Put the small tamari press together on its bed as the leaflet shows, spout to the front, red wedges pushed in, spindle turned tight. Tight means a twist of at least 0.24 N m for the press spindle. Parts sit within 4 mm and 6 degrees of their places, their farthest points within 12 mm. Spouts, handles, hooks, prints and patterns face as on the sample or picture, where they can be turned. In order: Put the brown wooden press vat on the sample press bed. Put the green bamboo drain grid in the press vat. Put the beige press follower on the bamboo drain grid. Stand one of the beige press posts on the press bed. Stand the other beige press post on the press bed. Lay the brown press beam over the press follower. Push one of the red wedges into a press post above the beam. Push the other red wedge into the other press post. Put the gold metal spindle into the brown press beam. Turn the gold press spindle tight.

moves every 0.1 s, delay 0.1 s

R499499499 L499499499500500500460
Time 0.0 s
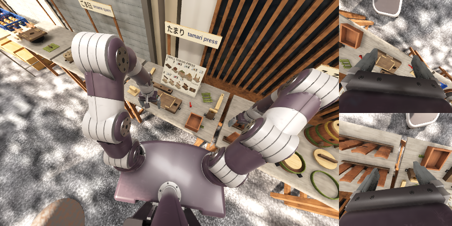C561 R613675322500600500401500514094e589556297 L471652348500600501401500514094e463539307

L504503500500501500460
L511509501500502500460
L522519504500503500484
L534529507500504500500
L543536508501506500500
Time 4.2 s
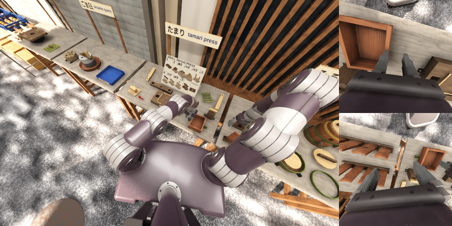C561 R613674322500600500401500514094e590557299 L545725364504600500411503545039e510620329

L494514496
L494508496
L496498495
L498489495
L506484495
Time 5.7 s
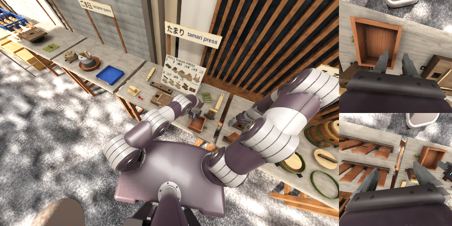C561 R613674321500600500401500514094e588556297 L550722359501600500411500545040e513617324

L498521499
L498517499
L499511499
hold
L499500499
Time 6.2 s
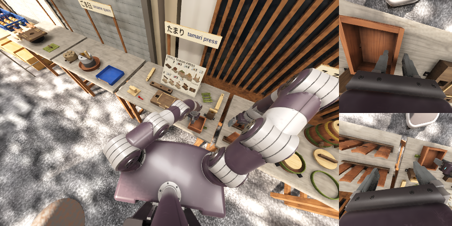C561 R613674321500600500401500514094e588556297 L550730359501600501411500545040e512626323

hold
hold
L499499499500500500460
hold
hold
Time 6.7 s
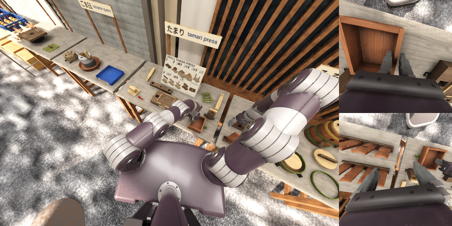C561 R613675321500600500401500514094e588556297 L550730359501600501411500545009e512626323

hold
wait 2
L499495499500501500500
L498489498500502500500
L494482495500509499500
L488479490500518500500
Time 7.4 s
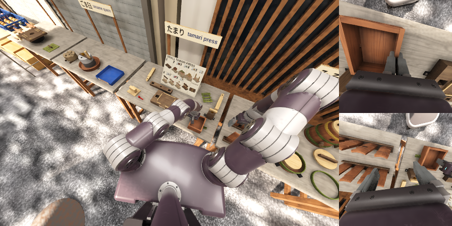C561 R612675321500600500401500514094e588556297 L549727359501600501412500548010e512620324

L481480484500530500500
L475482479500541500500
L472484477500546500500
L471485476499548501500
L471486475499548501500
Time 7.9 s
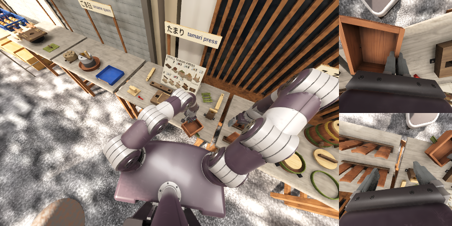C561 R612675321500600500401500514094e588556297 L538718350501600501462499592010e511600324

L471486475499548500500
L472486476500546500500
L474487478500542501500
L481490484499532501500
L488494489499521500500
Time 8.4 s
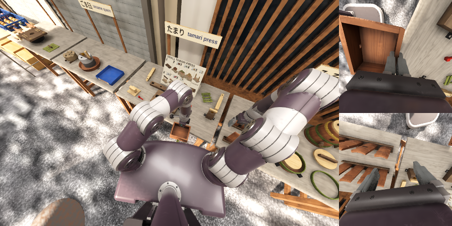C561 R613675321500600500401500514094e588556297 L524712338501600501543499590010e508588322

L493497494500510500500
hold
L499499499
L499499499499500500500
L499499499
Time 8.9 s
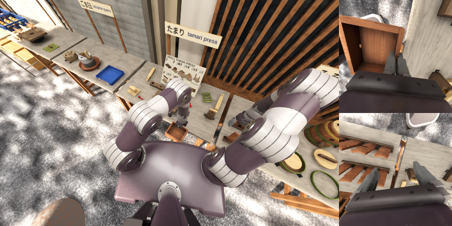C561 R613675321500600500401500514094e588556297 L522711336501600501555499584010e507587322

hold
hold
B505501500
B513504501
B522507502
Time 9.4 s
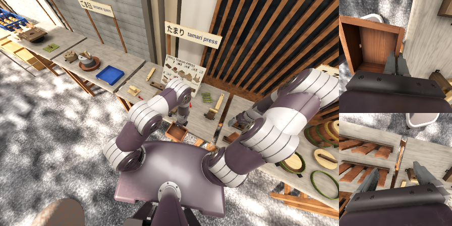C561 R613674322500600500401500514094e588556300 L522711337501600501555499584010e507587324

B531510502
B539513503
B546515504
B552517504
B557518504
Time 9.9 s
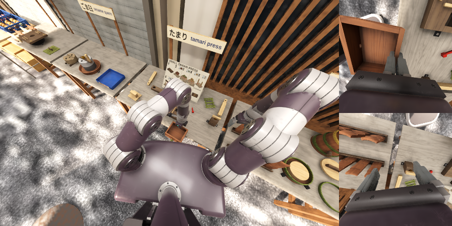C561 R612674322500600500401500514094e588556301 L522711337501600500555499584010e506587326

B560519504
B561520505
B562520505
B561519505
B559519504
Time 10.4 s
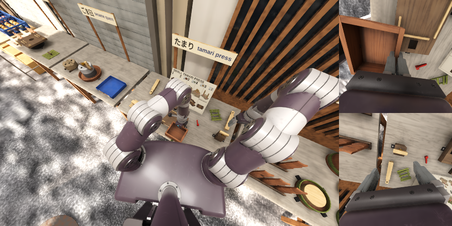C561 R613675322500600500401500514094e588556300 L522711336501600500555499584010e506587325

B555518504
B550516504
B543513504
B536511503
B528509502
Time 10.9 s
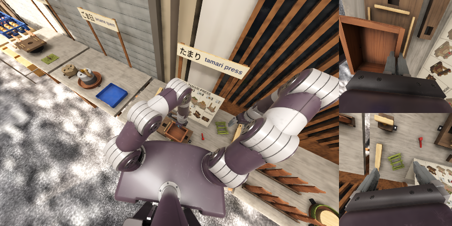C561 R613675320500600500401500514094e588556297 L522711335501600500555499584010e507587322

B519506501
B509503501
hold
hold
hold
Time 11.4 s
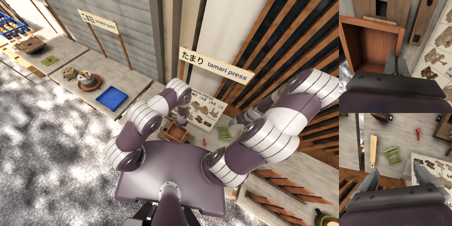C561 R613674321500600500401500514094e589556296 L522711335501600500555499584010e507587321

hold
hold
hold
hold
hold
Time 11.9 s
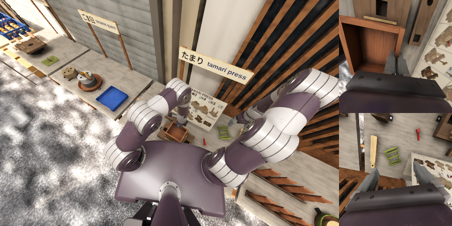C561 R613675321500600500401500514094e588556297 L522711336501600500555499584010e507587321

L498504497
L498511496
L498514496500499500500
L499512498
L498511498
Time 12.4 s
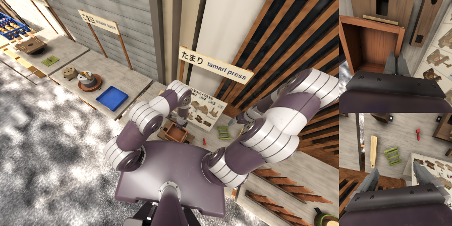C561 R613675322500600500401500514094e588556297 L521716335501600500554499584010e508592322

L499509499
L499506499
L499504499
hold
hold
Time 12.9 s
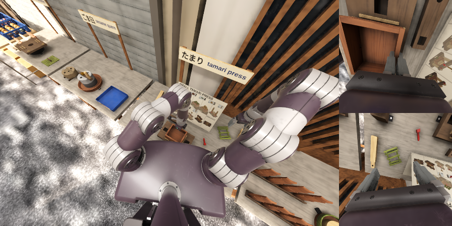C561 R613675321500600500401500514094e588556297 L521720335501600500554499584010e509596323

hold
L499500499500500500516
hold
hold
hold
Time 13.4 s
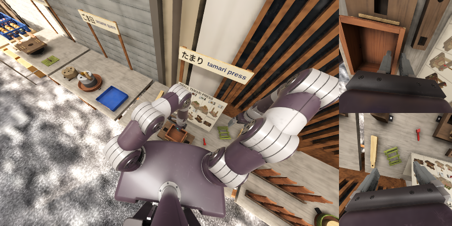C561 R613675321500600500401500514094e588556297 L521720335501600500554499584026e509596323

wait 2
R500506501500493500460 L499494500500500500540
R501515503500485500460 L498488500500500500540
R503528505500473500460 L493482501500498500540
R505538507500462500463 L485479502500494501536
R506545509501455499500 L471480507499488502500
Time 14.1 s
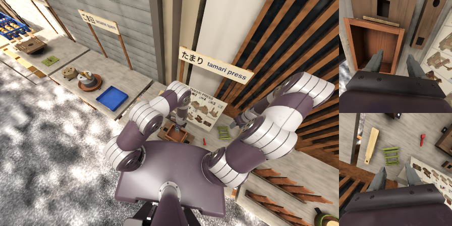C561 R614686324499600499403499476025e593566303 L518714336500600501550499586094e506589323

R506549510501452499500 L458484511497482502500
R506550510501451499500 L448489513497477502500
R506550510501451499500 L442491515497475502500
R506549509501452499500 L440492515498474502500
R506548508501455499500 L441492516499473501500
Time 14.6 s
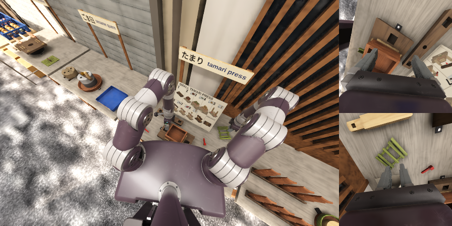C561 R618714329500600500459499409025e600592310 L492707344499600496512505599094e486582333

R505543506501463499500 L442495516500473501500
R504534505501473499500 L442498516500474501500
R502521503501485499500 L441503516501474501500
R501511500501494499500 L441507517502474501500
L441509517503474501500
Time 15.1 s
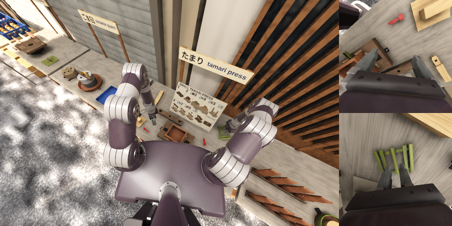C561 R620730332500600500501500400025e602608312 L461708353501600496463504593094e459583340

L441509518504474501500
L442510518503474501500
L445511516502475501500
R499499500 L455513513501480501500
L467513510501486501500
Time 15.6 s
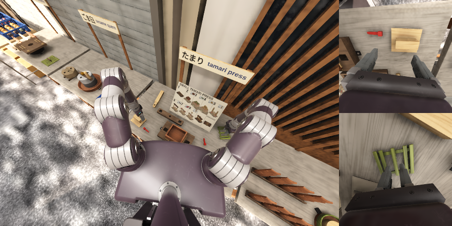C561 R621730332500600500501500400025e602608312 L433713363501600500427501568094e437590341

L482511505501492501500
L493507501
hold
hold
hold
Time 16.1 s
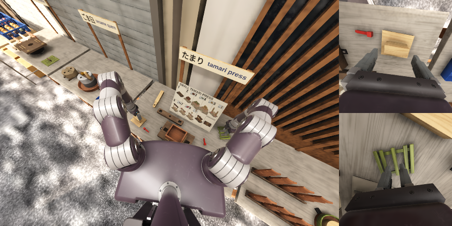C561 R621730332500600500501500400025e602608312 L428717364501600501422500563094e434594341

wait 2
L500500499
R500498498
hold
L500500500
hold
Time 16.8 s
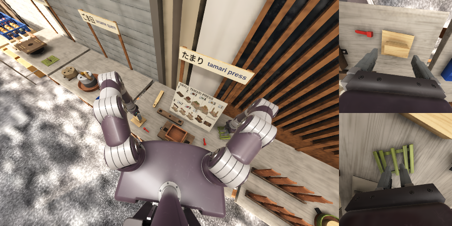C561 R621730332500600501501501400025e602608312 L428717364500600501422500563094e434594341

L500499499
R499501499
R500506499
R500512500
R500518500
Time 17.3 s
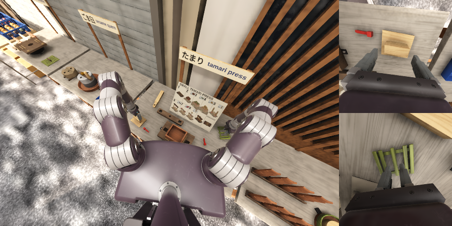C561 R621732332500600500501500400025e602611312 L428717364501600501422500563094e434594341

R500520500
R500516499500501500500
R500510499
hold
hold
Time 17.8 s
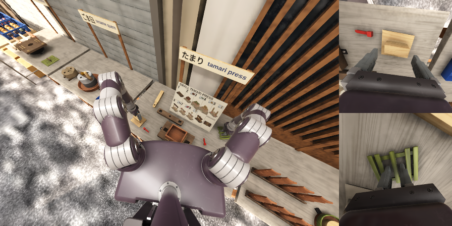C561 R621740332500600500500500400025e602619312 L428717364500600501422500563094e434594341

hold
hold
R500499499500500500475
hold
hold
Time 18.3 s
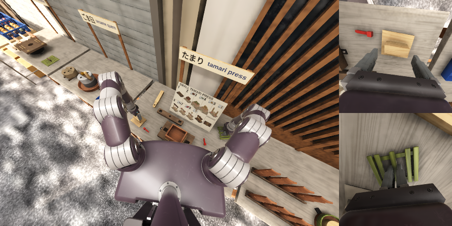C561 R621740332500600500500500400011e602619312 L428717364500600501422500563094e434594341

hold
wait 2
R499494499
R497487497500499500500
R490476491500496500500
R482468484500493500500
